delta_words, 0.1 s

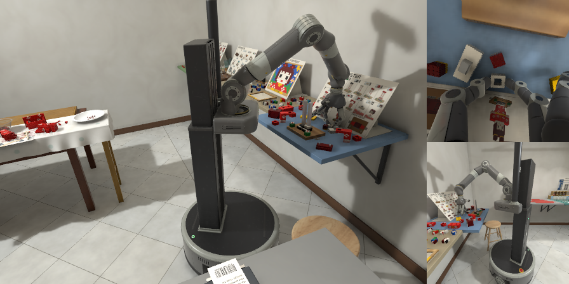R 623 623 1385, 0 100 0, -46 0 89, 28, tips 0 -27 176, 30 124 158, 0 25 178, -30 124 157. Base. Camera 1427, -3 45 89, 100 7 0

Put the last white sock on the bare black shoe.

R down 1 tipaway 0 close 16t500505498i500493506m500493497r500493506 B500500500
